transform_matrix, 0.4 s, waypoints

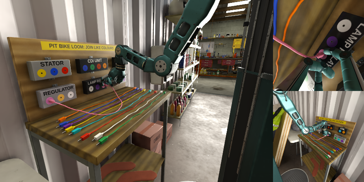R 598 -193 77, 74 -17 -64, 63 -15 76, 34, tips 0 30 105, 22 13 151, -18 10 148. Base. Camera 203 560 267, 25 -93 -27, -97 -25 -2
matrix: 0.227 0.627 0.745 0.598 0.974 -0.146 -0.174 -0.193 0.000 0.765 -0.644 0.077; gripper: 0.034; thumb: 0.000 0.030 0.105; index: 0.022 0.013 0.151; middle: -0.018 0.010 0.148
base: 0.000 0.000 0.000

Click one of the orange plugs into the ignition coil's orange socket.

matrix: 0.229 0.627 0.745 0.597 0.973 -0.145 -0.178 -0.193 -0.003 0.765 -0.644 0.078; gripper: 0.030; thumb: 0.000 0.030 0.107; index: 0.018 0.010 0.152; middle: -0.017 0.010 0.152
